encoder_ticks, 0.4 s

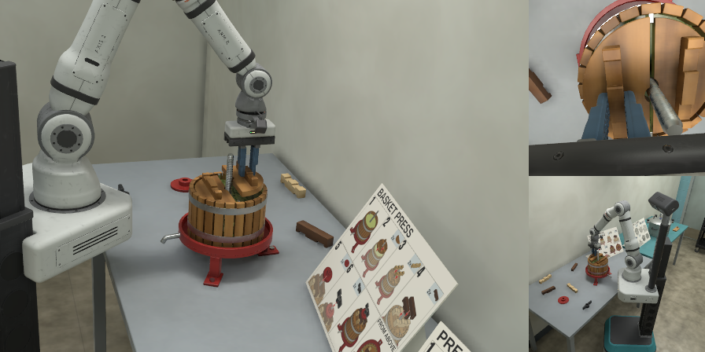R joints 38 17 124 1 39 87, 387 -255 983, 0 0 -100, -82 58 0, 16. Torso joints 530. Base. Camera -878 -1115 1629, 77 50 -39, 57 -82 8
2482,2242,3463,2055,2487,3034,16,530,0,0,2048

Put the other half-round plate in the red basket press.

2482,2264,3474,2055,2453,3033,0,530,0,0,2048
